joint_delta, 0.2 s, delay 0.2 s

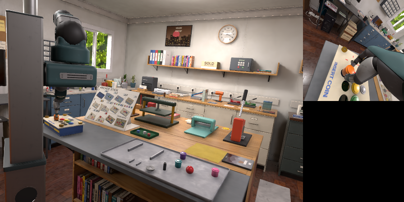R joints -83 65 106 -29 0, 107 526 100, 0 0 -100, 12 99 0, 17, tips 16 24 125, 16 66 125, 7 45 63. Torso joints 860. Base. Camera -138 -836 452, 58 80 -16, 82 -57 9

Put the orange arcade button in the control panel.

R501516490494499485t501511498i501490497m500500500 B500500500
